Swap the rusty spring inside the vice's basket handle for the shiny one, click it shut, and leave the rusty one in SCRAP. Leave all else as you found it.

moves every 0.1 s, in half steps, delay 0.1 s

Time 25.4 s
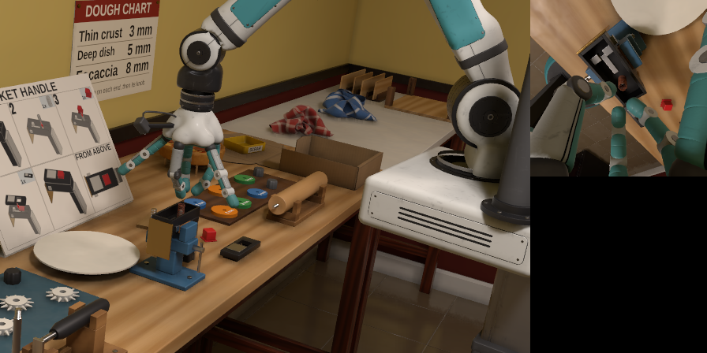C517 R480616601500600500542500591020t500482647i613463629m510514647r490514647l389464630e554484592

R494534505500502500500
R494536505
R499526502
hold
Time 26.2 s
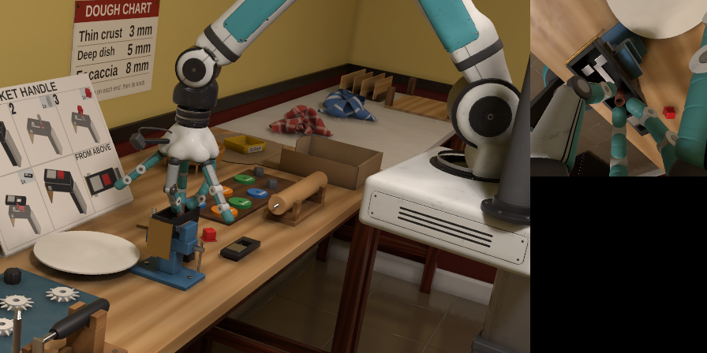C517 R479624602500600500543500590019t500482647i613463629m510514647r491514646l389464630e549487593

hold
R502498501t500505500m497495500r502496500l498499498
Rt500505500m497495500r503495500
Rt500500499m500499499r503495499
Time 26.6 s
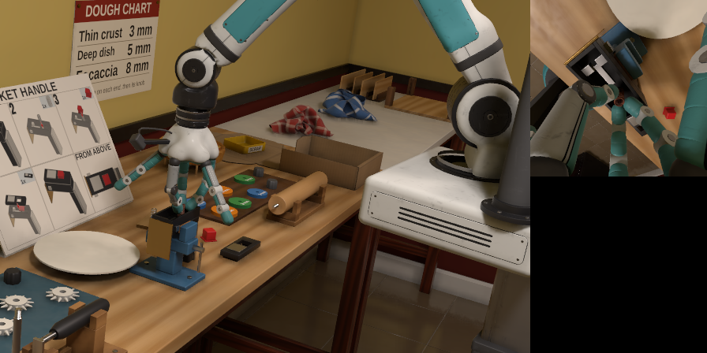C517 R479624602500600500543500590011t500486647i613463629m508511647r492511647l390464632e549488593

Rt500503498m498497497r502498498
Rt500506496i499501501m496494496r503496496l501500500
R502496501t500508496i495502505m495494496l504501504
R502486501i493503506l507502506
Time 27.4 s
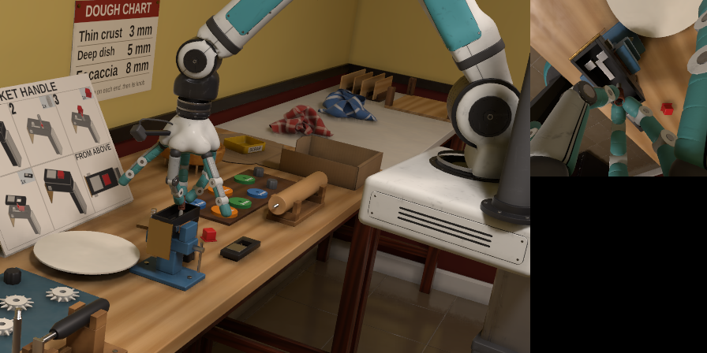C517 R479618602500600500543500590008t500488647i605466636m507510647r493509646l397466637e554484592

R502490501i496501503l503501502
Rl504501503
Ri497501502l504501503
R504496501i499500500l503501502
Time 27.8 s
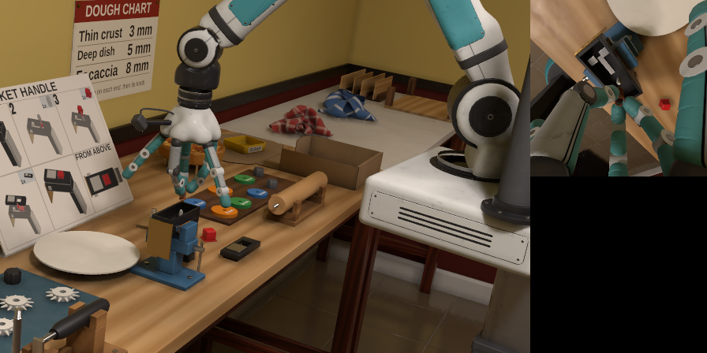C517 R479616602500600500543500590008t500488647i601467640m507510647r493509646l400468640e554484592

R504492499500496506500i501500500r503497498l499500499
R504488499502492513500i499500500
R506482500504490522500i497501502
R506478500505486526500
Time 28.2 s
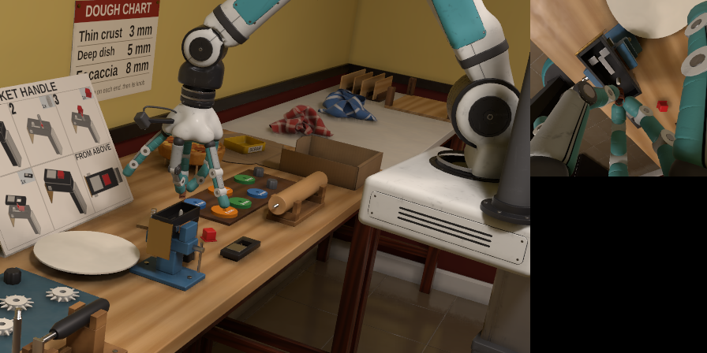C517 R479614602495600501540501592008t500488647i599468640m508510647r494509646l404469643e557483592

R506474502506486529500i496501502
R506474502507486531500
R506476500509486532500
R506476500510486530500i498501501
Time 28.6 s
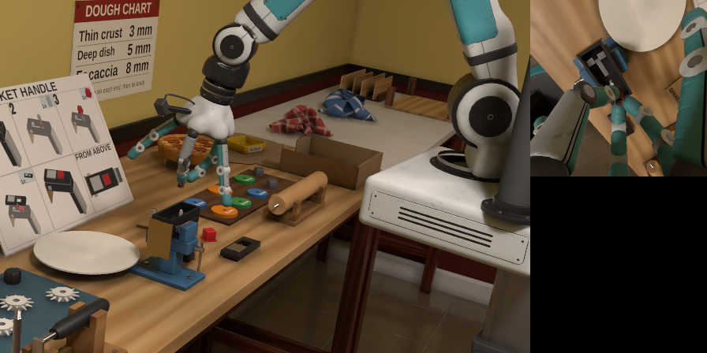C517 R479609602471595504528505596008t500488647i594469643m508510647r494509646l404469643e570476590

R504478499510486528500
R504478501510486528500i497501501
R504482501508490521500
R506486502506494514500
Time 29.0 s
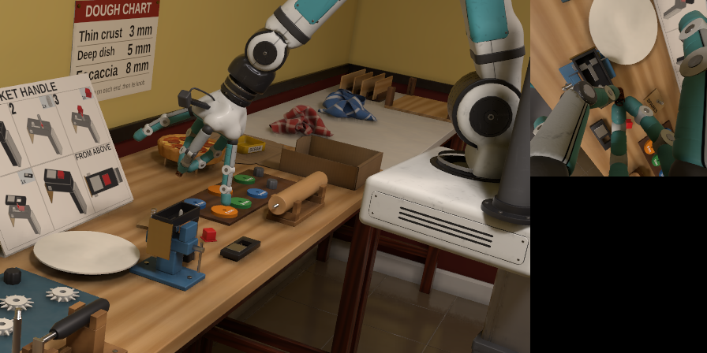C517 R479604602450587507517502598008t500488647i591470644m508510647r494509646l404469643e578474589

R504492501503496509500
hold
hold
hold
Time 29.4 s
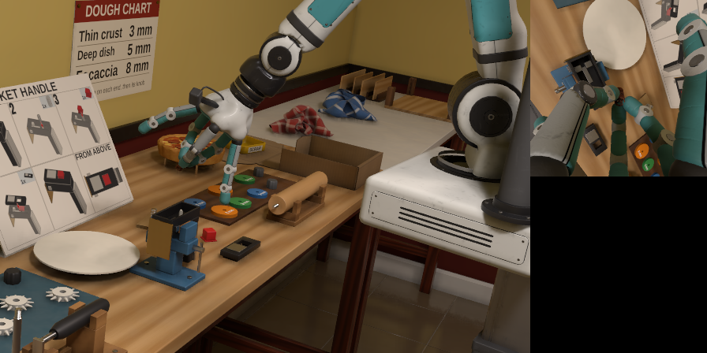C517 R479603602446584507515501599008t500488647i591470644m508510647r494509646l404469643e579473589

hold
R501500502
hold
Rm496493496
hold
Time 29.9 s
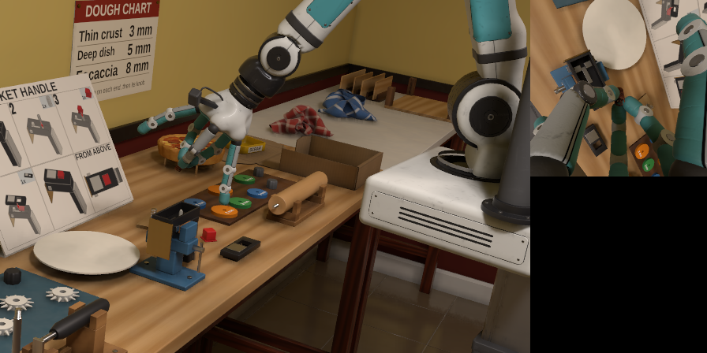C517 R479603602446584508515501599008t500488647i591470644m508510647r494509646l404469643e579473589

hold
B501498500
B503493500
B507485500
B511476500
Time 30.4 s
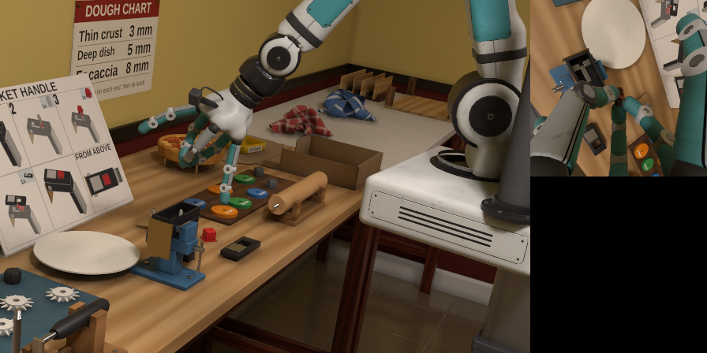C517 R479603605446584508515501599008t500488647i591470644m508510647r494509646l404469643e580473592

B515468500
B518462500
B520456500
B522451500
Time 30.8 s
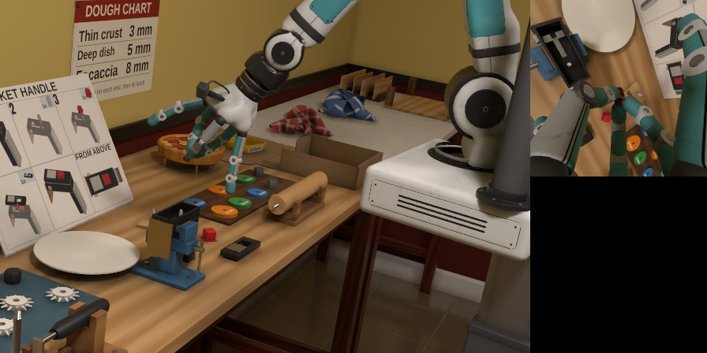C517 R481603620446584508515501599008t500488647i591470644m508510647r494509646l404469643e581473604

B525446501
B527442501
B528439500
B528438500
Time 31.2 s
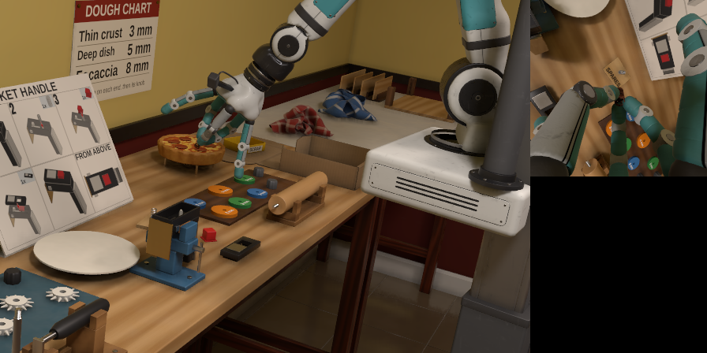C517 R485603651446584508515501599008t500488647i591470644m508510647r494509646l404469643e585473637

B529438500
B529438500
B528439500
B526442500
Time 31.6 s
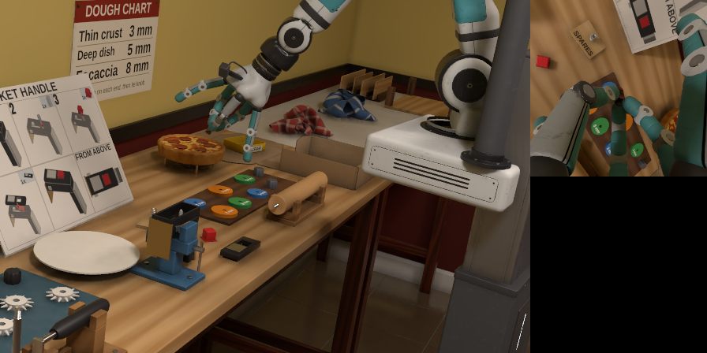C517 R489603681446584507515501599008t500488647i591470644m508510647r494509646l404469643e589473667

B525446500
R502498499 B523450500
B521455501
B518461501
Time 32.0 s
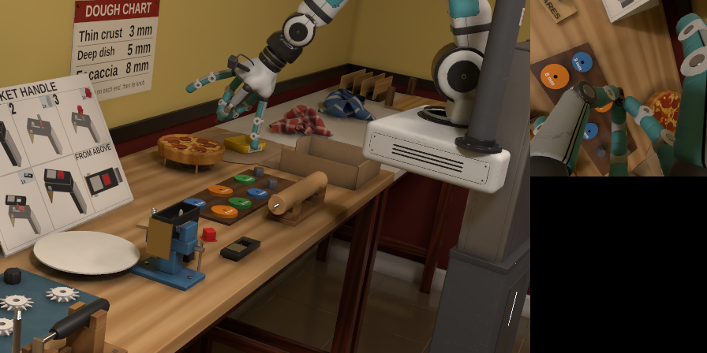C517 R492603705446584507515501599008t500488647i591470644m508510647r494509646l404469643e592473692

Rt501506497r501497499 B515468500
B511476500
B507483500
B504491500
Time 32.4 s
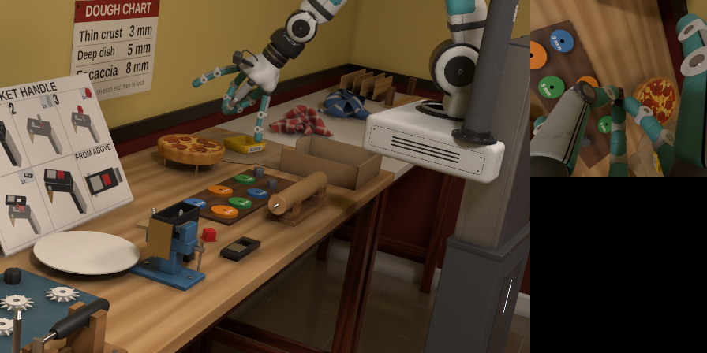C517 R494603718446584507515501599009t500487647i591470644m507510647r493509647l404469643e594473704

hold
hold
hold
hold
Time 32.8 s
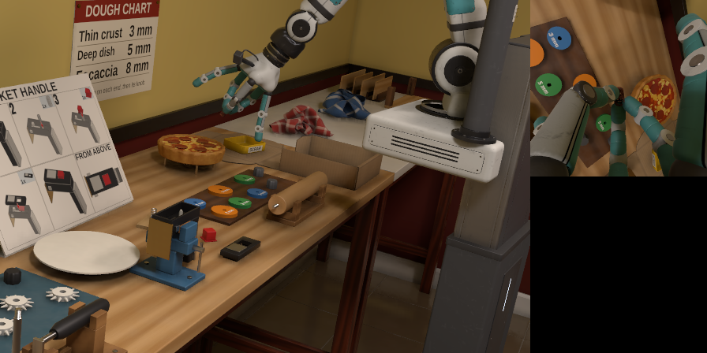C517 R493603718446584507515501599009t500487647i591470644m507510647r493509647l404469643e594473705

hold
R507496525507494498500
R510494551514488496500t501507497r503497498
R512492577520484496500
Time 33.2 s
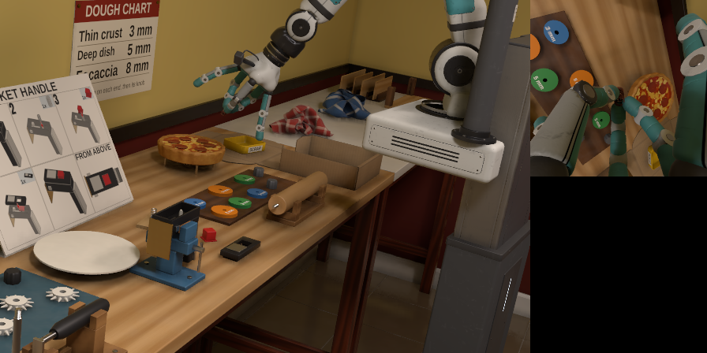C517 R494603723447584510510495599008t500487647i591470644m507510647r493509647l404469643e594473706

R517494597527480494500
R518498606530476492500
R520500606528476490500t501508495i499500501m495492495r503496497
R519502608528476490500t501509495m495491495r504495497
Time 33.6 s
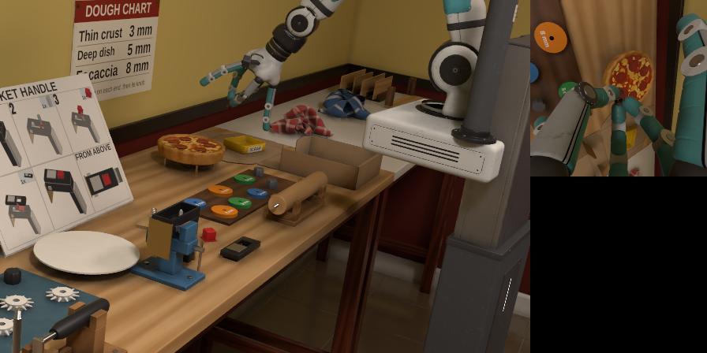C517 R497603741449584517495477597008t500488647i591470644m507510647r493509647l404469643e594474709

R519504610528476490500t501509494i499501501m495491494r504495496
R521508609527476487500t501509495
R521508611527476487500t501509495
R521508611526474485500t501509495i499500500r503496497l496499497
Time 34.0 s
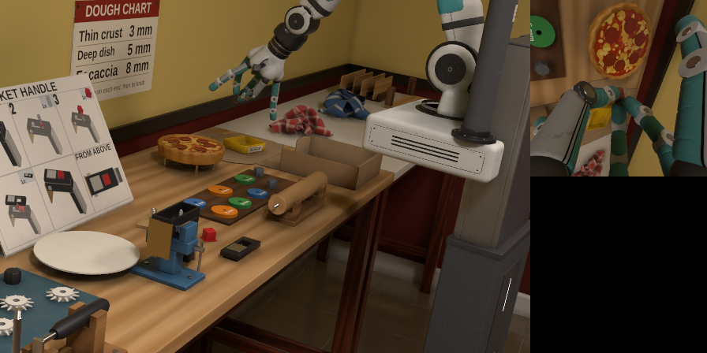C517 R500605767453584527473457586007t500488646i590471645m507510647r494509646l404469643e589476717

R521510611522474482500
R519516610519474479500
R519524608515476477500
R519536604510476474500
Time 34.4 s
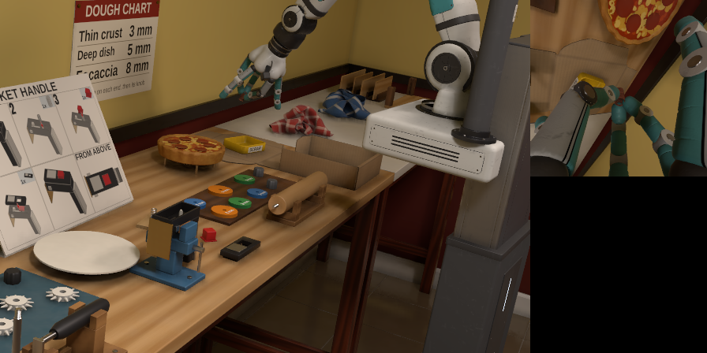C517 R504609791461587530450452572008t500488646i589471645m507510647r494509646l405470643e584481728

R517550597504476472500
R514560592499478475500
R511566587497480476500
R511572581496482478500
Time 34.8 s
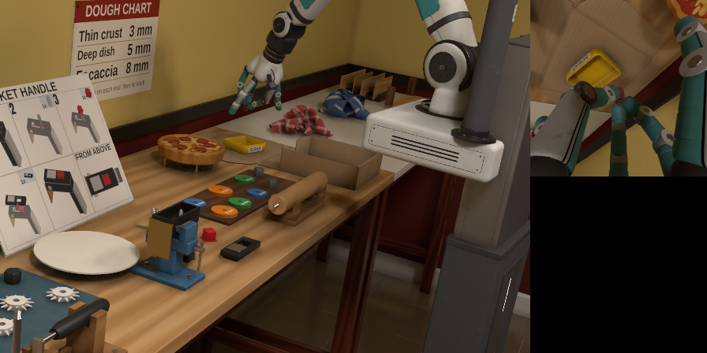C517 R506620810472593526431462562008t500488646i589471645m507510647r494509646l405470643e577489740

R510570576496482480500
R511556562494486484500
R508540544495490488500
R504518520t501508496m495492495r502497499
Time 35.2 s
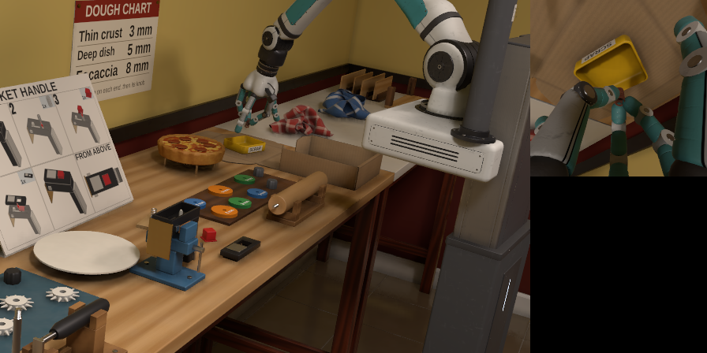C517 R508635826484597518419477554008t500488646i589471645m507510647r494509646l405470643e569507756

R503504505500498500500t501507497i501500500m495493496r501499500
Rt501507496r501498499l495498497
R502498499502500501500t501507496
Rt501507496i501500500
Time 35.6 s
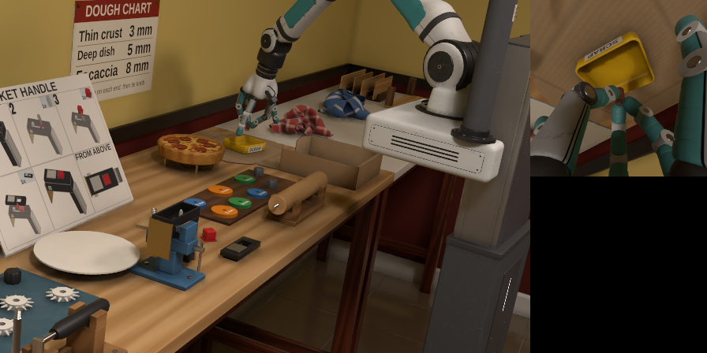C517 R509636826484597518418477553008t500488647i590471645m507511647r493509647l403469642e569508757

hold
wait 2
R501496498
R499496496
hold
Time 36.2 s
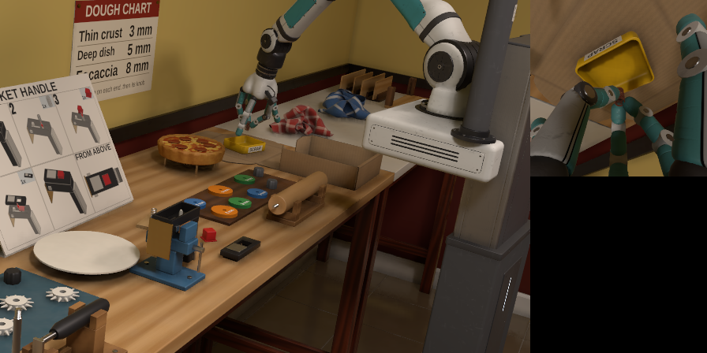C517 R508636826484597518418476553008t500488646i591471645m507511647r493509647l401468641e569507757

hold
hold
R498518508
R493540515500502500500
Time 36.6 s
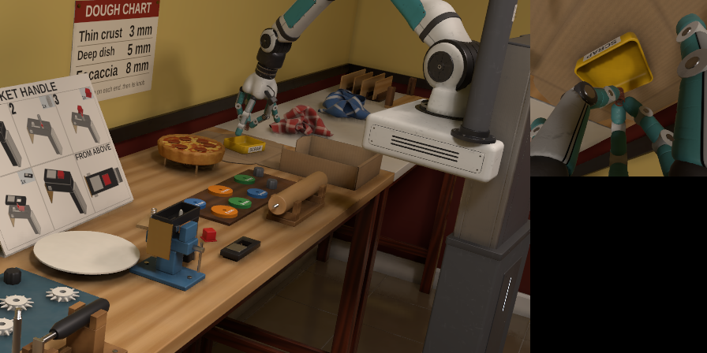C517 R508637827484597518418476553008t500488646i591471645m507511647r493509647l401468641e568509757

R492550514
R494548513
R498536506
R502524501t501505498m497493497r502498499
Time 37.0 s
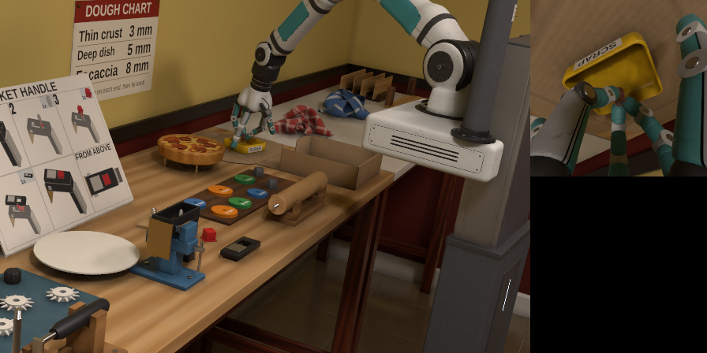C517 R506648829484597518419477554008t500488646i591471645m507511647r493509647l401468641e565517761

R501510498t500502499m499498499r501499500
Rt500499500m500501500r500501500l499500500
hold
Rm500501499r499501499
